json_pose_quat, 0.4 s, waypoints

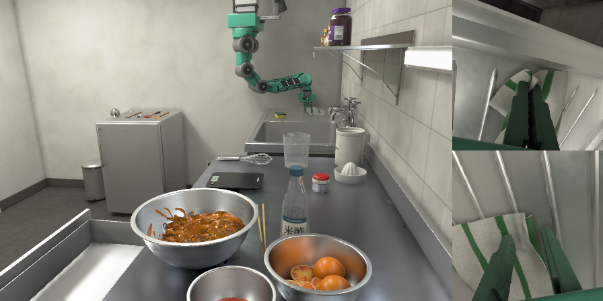R 447 30 906, 10 0 -99, -99 2 -10, 34. L 453 260 913, 25 1 -97, 97 4 25, 3. Base. Camera 332 -2599 1360, -19 94 -27, 98 19 -3
{"right": {"position": [0.447, 0.030, 0.906], "rotation": [0.035, -0.699, 0.713, -0.037], "gripper": 0.034}, "left": {"position": [0.453, 0.260, 0.913], "rotation": [0.087, 0.687, 0.715, 0.094], "gripper": 0.003}, "base": [0.000, 0.000, 0.000]}

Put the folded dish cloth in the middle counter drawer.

{"right": {"position": [0.447, 0.030, 0.893]}, "left": {"gripper": 0.006}}
